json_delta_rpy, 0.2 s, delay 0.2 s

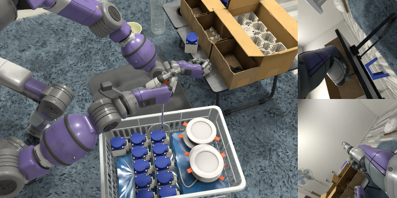R 545 253 578, -9 100 0, 100 9 0, 0, tips 66 95 79, 22 43 69, 5 43 69, -12 40 67. L 575 582 295, 29 96 -7, -96 28 -5, 0, tips 17 -36 107, 19 -53 108, 7 -44 71, -10 -41 62. Camera 751 -225 1166, -29 50 -82, 89 44 -4

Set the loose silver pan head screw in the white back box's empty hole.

{"left": {"position": {"x": 0.5, "y": -1.1, "z": -1.3}, "rotation": {"roll": 1.8, "pitch": 0.3, "yaw": -0.8}}}
